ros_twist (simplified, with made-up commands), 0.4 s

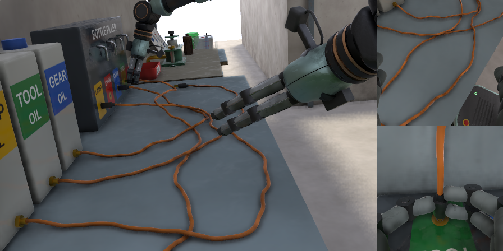R 561 -566 44, 33 3 -94, 10 99 6, 7, tips 0 -13 130, 12 10 131, -12 12 132. L 340 215 143, 37 -77 -53, -90 -44 0, 126, tips 0 75 145, 12 -74 147, -12 -74 147. Base. Camera 492 712 301, -8 -94 -32, -99 11 -10

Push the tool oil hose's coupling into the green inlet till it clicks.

right_twist: {linear: {x: 0.015, y: -0.001, z: 0.001}, angular: {x: 0.00, y: 0.00, z: 0.00}}
right_gripper: {position: 0.000}
right_thumb: {thumb_x: 0.000, thumb_y: 0.003, thumb_z: -0.007}
right_index: {index_x: 0.000, index_y: -0.005, index_z: -0.005}
right_middle: {middle_x: 0.000, middle_y: -0.005, middle_z: -0.005}
left_twist: {linear: {x: 0.000, y: 0.000, z: 0.000}, angular: {x: 0.00, y: 0.00, z: 0.00}}
left_gripper: {position: 0.126}
left_thumb: {thumb_x: 0.000, thumb_y: 0.000, thumb_z: 0.000}
left_index: {index_x: 0.000, index_y: 0.000, index_z: 0.000}
left_middle: {middle_x: 0.000, middle_y: 0.000, middle_z: 0.000}
cmd_vel: {linear: {x: 0.000, y: 0.000}, angular: {z: 0.000}}
